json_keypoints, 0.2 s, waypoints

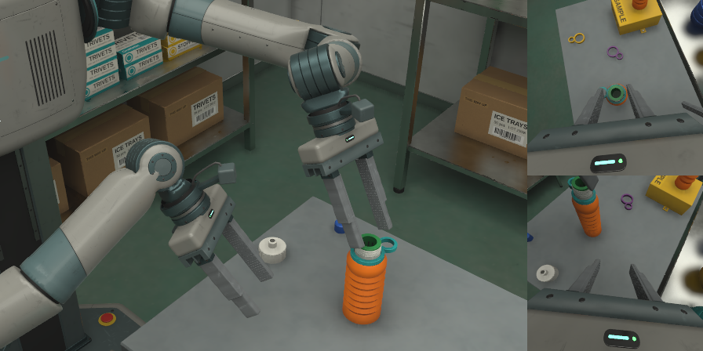R 626 51 100, 51 27 -82, 46 -89 0, 70. L 720 207 176, 49 -5 -87, -9 -100 0, 55. Camera 1194 -548 908, -55 60 -58, 74 68 0
{"right": {"points": [564.9, 18.8, 197.6, 605.5, 90.5, 99.5, 647.0, 10.9, 99.6]}, "left": {"points": [660.9, 212.2, 280.4, 716.6, 169.5, 176.1, 723.1, 244.0, 175.9]}}

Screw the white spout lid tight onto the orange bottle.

{"right": {"points": [563.2, -12.6, 202.7, 606.7, 57.2, 104.5, 644.7, -24.1, 104.5]}, "left": {"points": [630.4, 210.7, 292.3, 679.9, 169.6, 183.8, 680.5, 247.4, 182.5]}}
